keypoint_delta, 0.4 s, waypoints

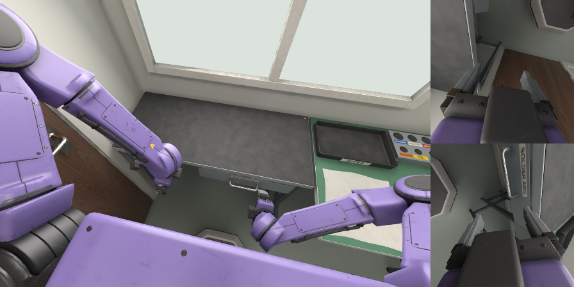R 164 690 158, 12 85 52, 21 -53 82, 90. L -170 617 243, -17 97 18, -22 14 -97, 90. Base. Head 12 58. Camera 1479, 0 85 53, 100 0 0

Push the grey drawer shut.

R512485491497502483498514490 L500500500 B500500500
